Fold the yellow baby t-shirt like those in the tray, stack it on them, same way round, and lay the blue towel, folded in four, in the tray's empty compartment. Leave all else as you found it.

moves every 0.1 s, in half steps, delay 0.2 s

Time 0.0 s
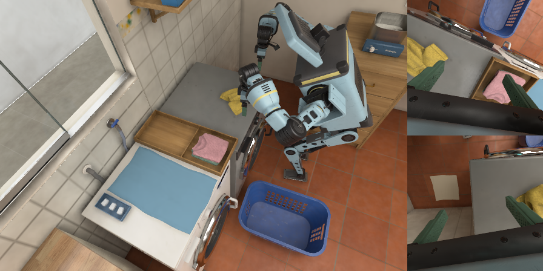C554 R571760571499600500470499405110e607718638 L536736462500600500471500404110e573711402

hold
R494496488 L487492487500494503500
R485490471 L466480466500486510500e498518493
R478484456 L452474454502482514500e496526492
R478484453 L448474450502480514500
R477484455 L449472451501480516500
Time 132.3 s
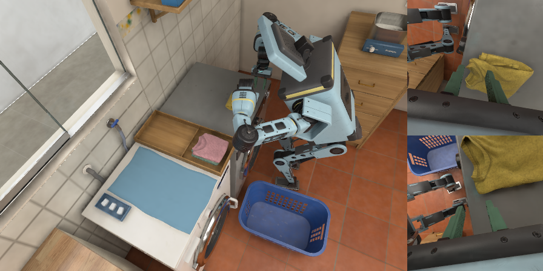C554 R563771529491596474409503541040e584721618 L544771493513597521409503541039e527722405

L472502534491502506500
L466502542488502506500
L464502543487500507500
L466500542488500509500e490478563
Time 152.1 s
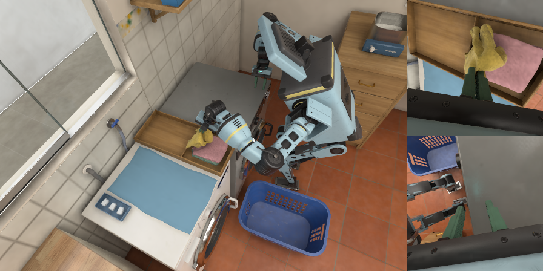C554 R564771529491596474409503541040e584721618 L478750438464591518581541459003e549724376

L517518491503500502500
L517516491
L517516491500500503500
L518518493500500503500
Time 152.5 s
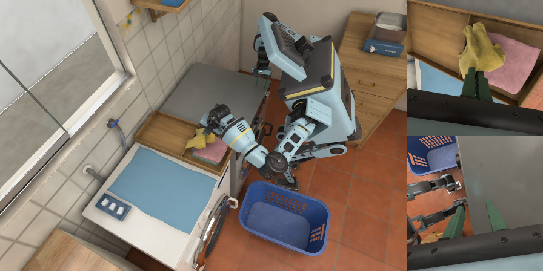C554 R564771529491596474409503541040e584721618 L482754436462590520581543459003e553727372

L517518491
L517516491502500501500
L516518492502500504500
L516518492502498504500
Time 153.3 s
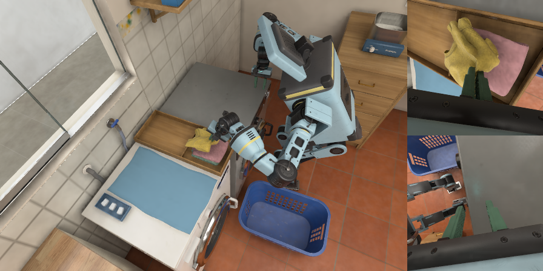C554 R564771529491596474409503541040e584721618 L490761432458588521579547461003e561733365

L514520491503500502500
L515518494502500504500
L509510494
hold
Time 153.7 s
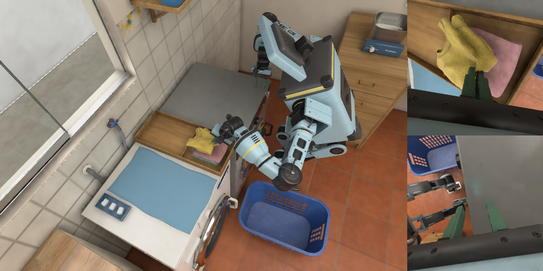C554 R563771529491596474409503541040e584721618 L493766431457587522578549461003e566736363

L500500500
hold
L500500500
L504504498
L509510494
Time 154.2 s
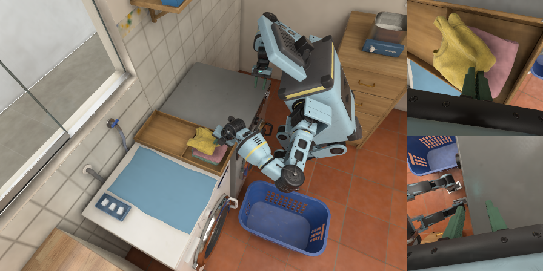C554 R564771529491596474409503541040e584721618 L494767430456587522578550461003e568737362

L513514493
L515516494
L515516494
L515514494
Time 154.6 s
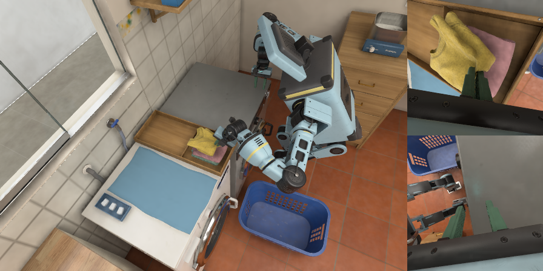C554 R564771529491596474409503541040e584721618 L496769429455587522577550461003e570738361

L512514494
L509514494500500497500
L508514496498500496500
L508514496496500495500
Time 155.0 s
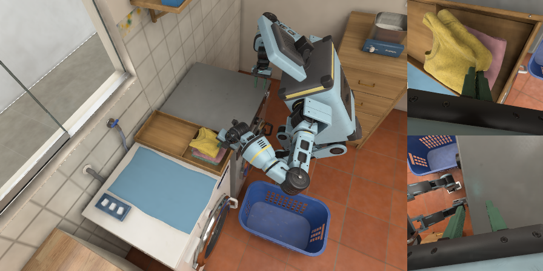C554 R564771529491596474409503541040e584721618 L499772428456587522577550461003e573739359

L505510496
hold
hold
hold
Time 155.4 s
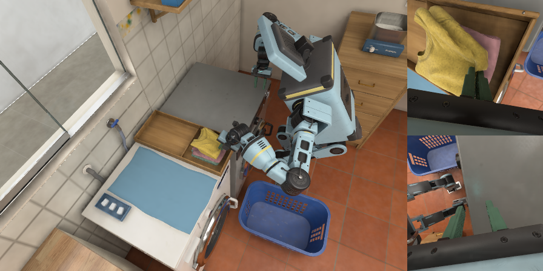C554 R564771529491596474409503541040e584721618 L500775427458588521579547460003e574740359

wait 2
L504500498498500493500
L508500496494500485510
L507500498491500483505
L507500498491500483503
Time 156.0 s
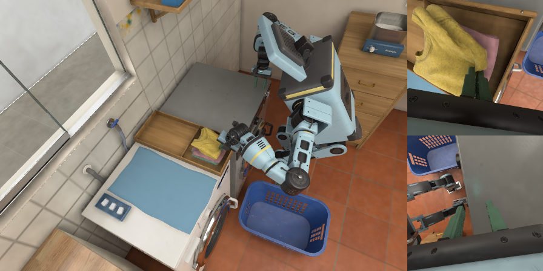C554 R564771529491596474409503541040e584721618 L501775426461590520580543459005e573739359

L507500498492500484500
L505498496492500484516
L505498496492500484500
L507498498492500484500
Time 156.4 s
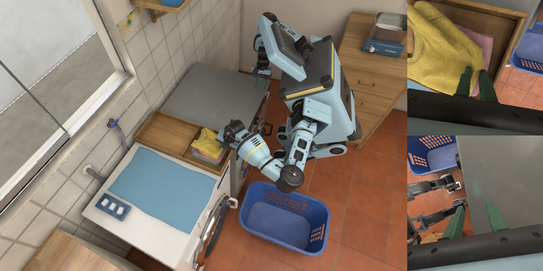C554 R564771529491596474409503541040e584721618 L503774426475596513585529457023e566737362

L511498496493500487500
L515498494494500491503
L517498491496498492500
L517498491496500492500
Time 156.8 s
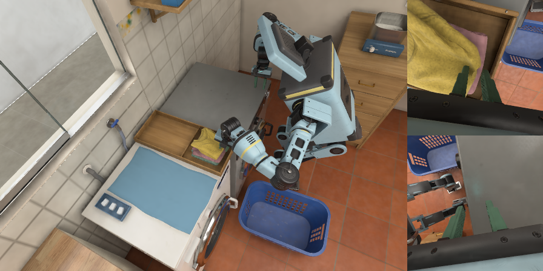C554 R563771529491596474409503541040e584721618 L505774425484598508588518455027e563736364

L517498491496500492500
L516494492496500492505
L510482497498500493500
Re501500498 L502468501498500496504e490482507
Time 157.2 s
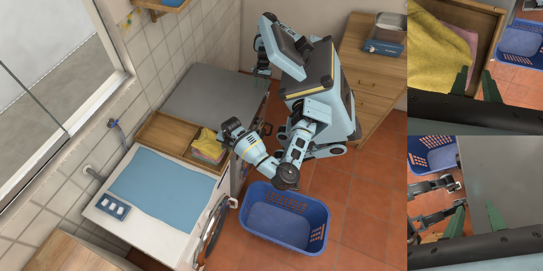C554 R564771529491596474409503541040e584721618 L508773423489599505589512455031e564736364

L499462502498500496500
L497460500497500498504
L496462502
L498464503500502497509
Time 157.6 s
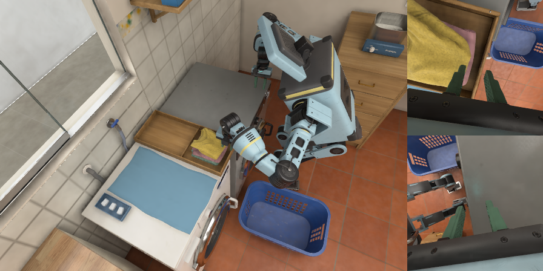C554 R564771529492596474409503541040e584721618 L509767423493600504589508455039e562733365

L496470505500514497500
L495476504498528499509
L494480505497534500500
L494482505497534500508
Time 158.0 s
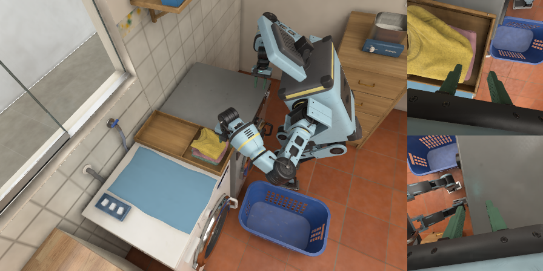C554 R564771529491596474409503541040e585721618 L508759424495600503584506446058e558730367

L494482505497534500500
L494480505497534500509
L494480505498534499500
L495480504498534499509
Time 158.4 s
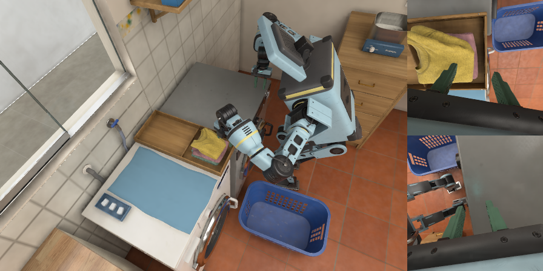C554 R564771529491596474409503541040e585721618 L507755425495600503569506428072e557728369

L495480504497534500500
L494480505497534500509
L494480505498534499500e494482508
L494480505498536499508e493482510
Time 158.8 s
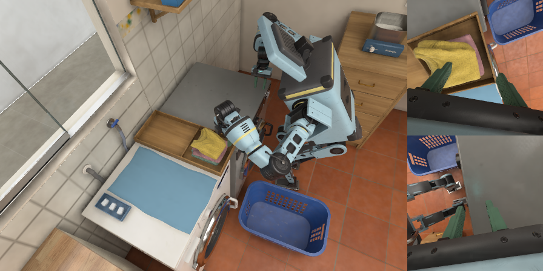C554 R564771529491596474409503541040e585721618 L505751425496600502548504412090e554726371

L494480505499534502500
L494482505497534500509
L494480505497534500500
L494482505498532499500
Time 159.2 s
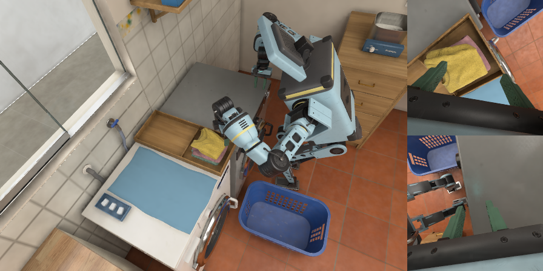C554 R564771529491596474409503541040e585721618 L504746427497600502523503403107e552723373

L498490503500520500500
hold
hold
hold
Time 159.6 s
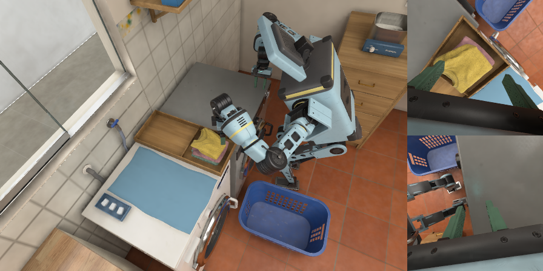C554 R563771529491596474409503541040e585721618 L503743427497600502504502400110e550722375

L501508516499488502494
L503516530498476503487
L502520537496474505500
L503520535496474505493
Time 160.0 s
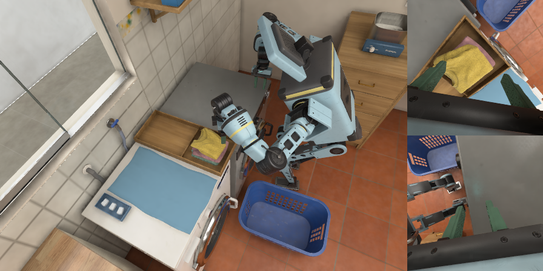C554 R564771529491596474409503541040e585721618 L503745431496600501513501401097e549722376

L503518535498474503500
L502518534499472504494
L502520534499474504500
L503520535498474503493e487486517
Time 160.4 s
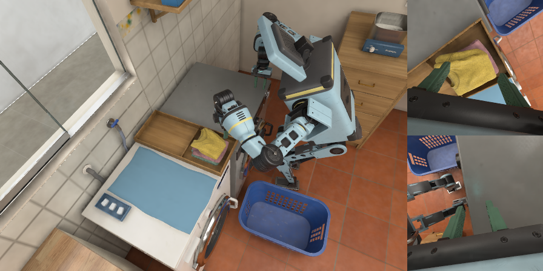C554 R564771529491596474409503541040e585721618 L504749438493600497533500406084e546721379

L503518535498474503500e485486519
L503518535498474506493
L503520535498474506500
L503518532498476503500
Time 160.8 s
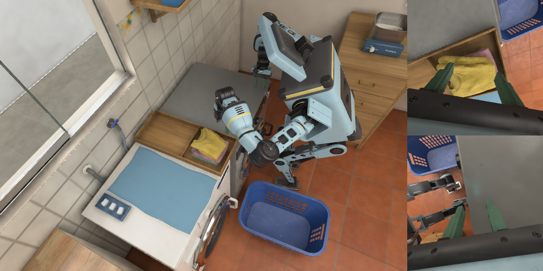C554 R564771529491596474409503541040e584721618 L505753445491599494549499413070e544719382

L503510520499484502500
hold
hold
hold
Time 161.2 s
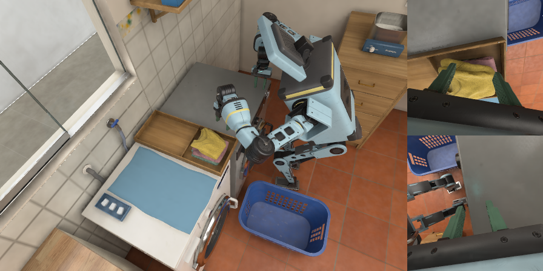C554 R563771529491596474409503541040e585721618 L505756451489599491561499421070e540718386

L494496491500516500504
L489494481500530500508
L485494476500534500500
L487494475500534500504
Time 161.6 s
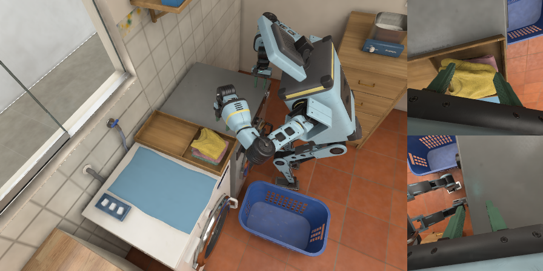C554 R564771529491596474409503541040e585721618 L504755448488599492552500415078e541719385

L487494477500534500500
L489494479500534500504
L489492479500534500500
L487492477500534500504e514502485
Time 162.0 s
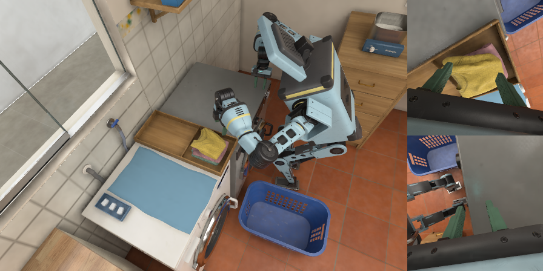C554 R564771529491596474409503541040e585721618 L501754444487599495531500405085e543720382

L488494476500534500500e513504487
L487494477500534500504e513504487
L487494477500534500500
L487492477502534501504
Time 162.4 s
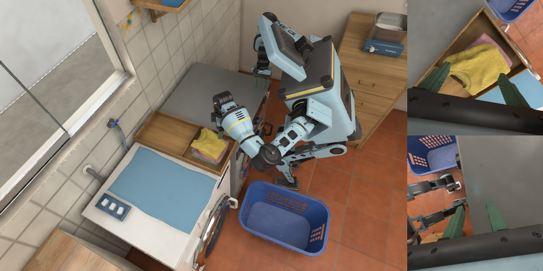C554 R564771529491596474409503541040e585721618 L499752439486599499506500400093e546722379

L489494479500534500500
L490494477500534500504
L489494479500534500500
L487492477500534500504
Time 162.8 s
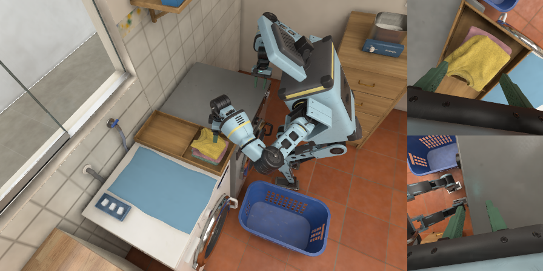C554 R564771529491596474409503541040e585721618 L496751434487599503480500402101e548723377

L488494476500534500500
L488494476500534500504
L489492479499534502500
L489494479500534503500
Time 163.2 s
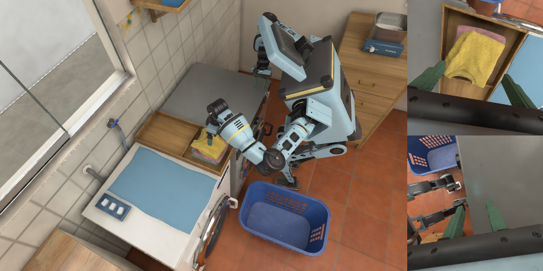C554 R564771529491596474409503541040e585721618 L493749428488599507452501412110e549725375

L485500476503532502500
L484506475504532501500
L482508474504532501500e506500495
L483510477506534502500
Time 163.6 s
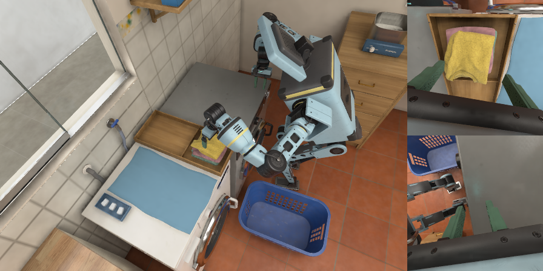C554 R564771529491596474409503541040e585721618 L490749423490599512431502427110e551726374

L483508477506534502500
L484510475506532502500
L484508475506532502500
L484508475506532502500
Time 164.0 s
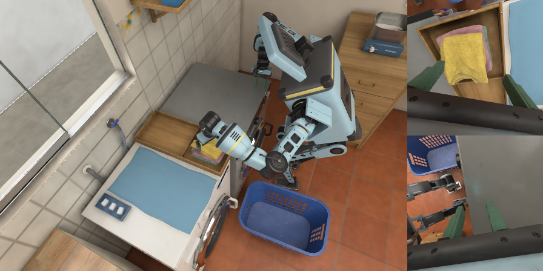C554 R564771529491596474409503541040e585721618 L487751419492598518417504445110e551727373

L483508477506532502500
L483508477506532502500
L484510475506534502500
L484510475506534502500
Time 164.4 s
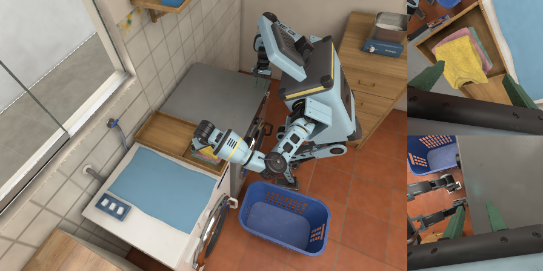C554 R564771529491596474409503541040e585721618 L483752413496597524406505467110e551728373

L484508475506532502500
L484508475504532501500
L482508474504532501500
L484508475506532502500
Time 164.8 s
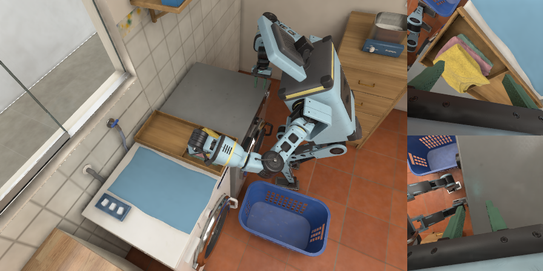C554 R564771529491596474409503541040e585721618 L480754408502596529400505492110e549729375

L485510473506532502500e485492516
L485508473506534502500
L485508473505534504500
L482510474503532502500
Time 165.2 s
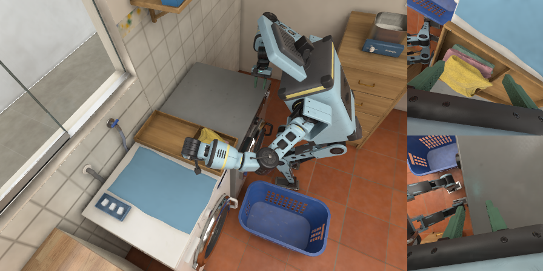C554 R563771529491596474409503541040e585721618 L476756402509594533402503517110e545728378

L482508474504532501500
L485508476504530501500
L492506484503520502500
hold
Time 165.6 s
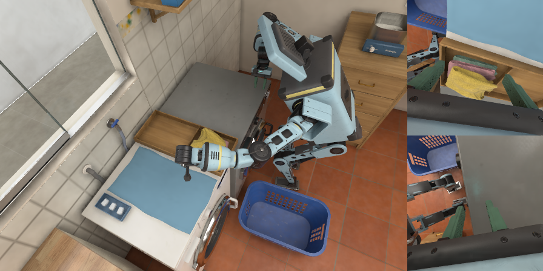C554 R564771529491596474409503541040e585721618 L472758397516593534409501541110e538727386

hold
hold
L513496513497486500497
L527490523496472499494
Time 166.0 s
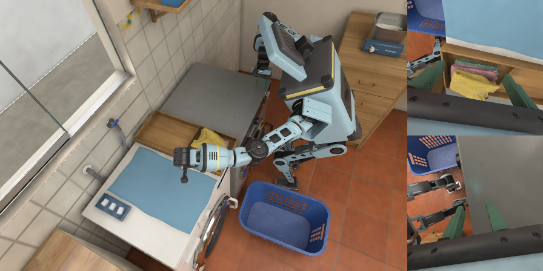C554 R564771529491596474409503541040e585721618 L472759395517593534411500546110e536726389

L537486528494466501500
L537486531494466501496
L537488531496466499500
L538488529496464499497
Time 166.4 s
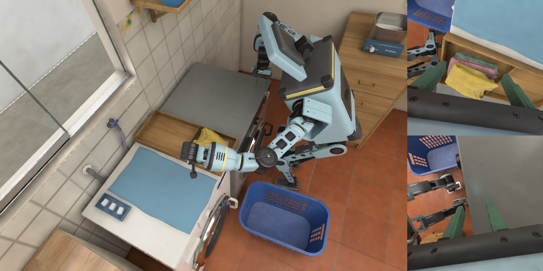C554 R564771529491596474409503541040e585721618 L479756401509594532403501525100e546729377

L538488529494464501500
L538488529494466501497
L537486528496466499500
L535488527496466499496
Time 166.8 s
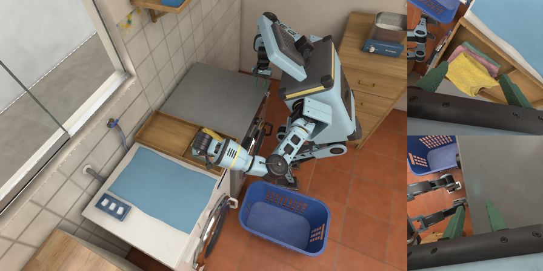C554 R564771529491596474409503541040e585721618 L486754406501596529400501501094e552730371

L537488528496466499500
L537490528496468499500
L538498526497468500500
L536510525498468499497
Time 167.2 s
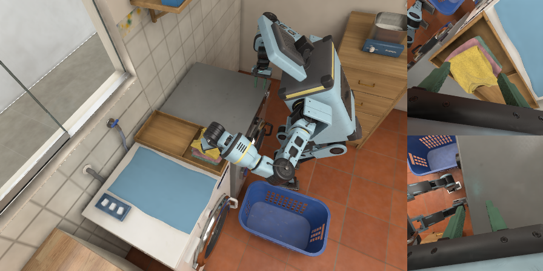C554 R564771529491596474409503541040e585721618 L495751413493597524404500473090e559732367

L535516524501468498500
L533518526501468498500
L535516527501468498500
L536516525501468498497
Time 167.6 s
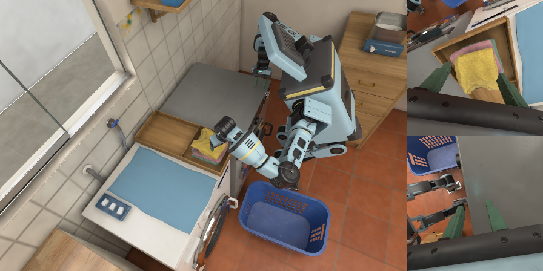C554 R564771529491596474409503541040e585721618 L502754418488597522412500452087e563733365

L536516525500466500500
L536516525500466500500
L536516525501468498500
L536518525501468498496
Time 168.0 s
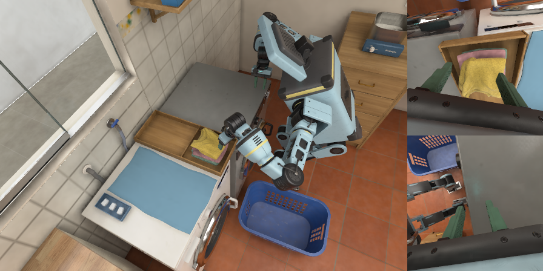C554 R564771529491596474409503541040e585721618 L511758424482597517429500429084e567735362

L536518522501468498500
L534516521500470500500
L522510514500480500500
L508504506
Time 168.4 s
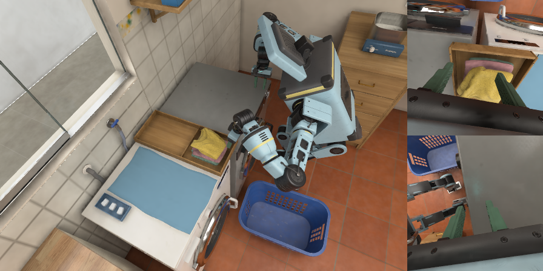C554 R564771529491596474409503541040e585721618 L518761429479597514446500416080e568735362

hold
L500500500
L500500500498502499497
L496500499497514498500
L490500497497526498500
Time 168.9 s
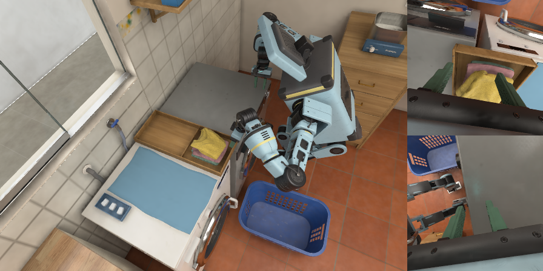C554 R564771529491596474409503541040e585721618 L519762430479597512451500413077e568735362

L489500494496532499500
L489502494496534499495
L486502495496534499500
L486500495494534501500
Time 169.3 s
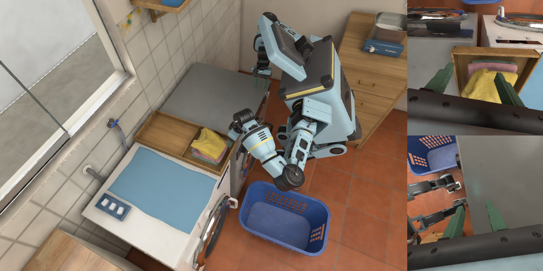C554 R564771529491596474409503541040e585721618 L517762429483598513432498426072e567735362

L489500494493534500500
L489502494494532498495
L488502493496532499500
L488500493496534499500
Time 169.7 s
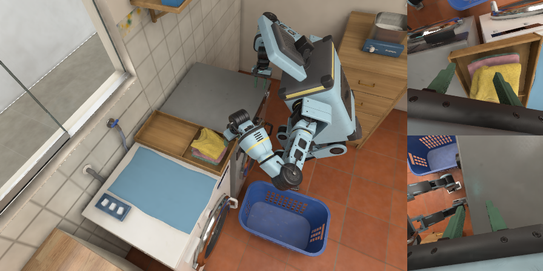C554 R564771529491596474409503541040e585721618 L515762428487598513417496444067e565735363

L489500494494534498500
L488502496493532500495
L488502496494532501500
L488502493496534499497
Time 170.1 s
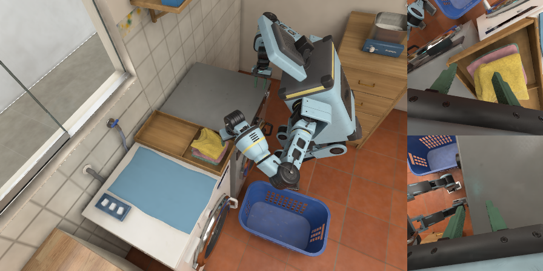C554 R564771529491596474409503541040e585721618 L512763427491599512406496467062e563735364

L488502493496534499500
L488502493496532499500
L489500494494532498500
L489500494493534500495
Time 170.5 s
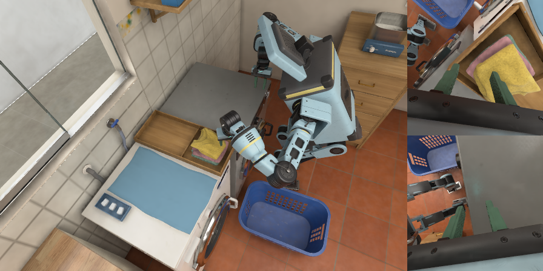C554 R564771529491596474409503541040e585721618 L510763425495599510400495492059e561735366

L488500493494534501500e491492508
L486502492496532499500e492492507
L488502493496532499500
L488502493494534498495
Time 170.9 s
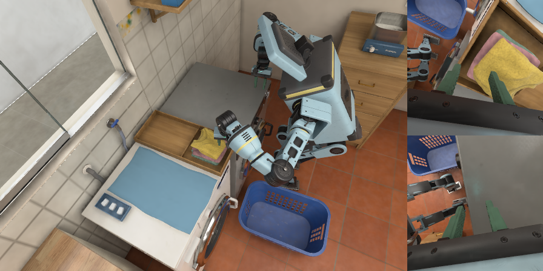C554 R564771529491596474409503541040e585721618 L507763424498600507402497520054e557733368

L488500493493534500500
L488500493494532501497
L488500493496532499500
L488502493496532499500
